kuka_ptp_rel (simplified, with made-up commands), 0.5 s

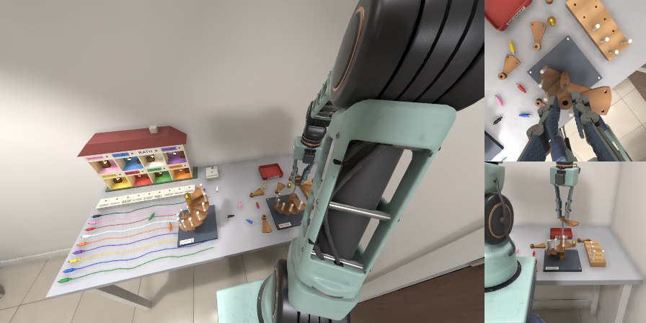R joints 22 12 -7 116 2 52 -5, 387 -195 239, 0 0 -100, -42 -91 0, 20. Torso joints 386. Base. Camera 2 118 729, 73 -15 -67, -21 -98 0

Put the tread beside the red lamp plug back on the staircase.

PTP_REL {A1 0.11, A2 1.95, A3 0.05, A4 1.53, A5 0.38, A6 -3.48, A7 -0.33}
GRIP(0.0)
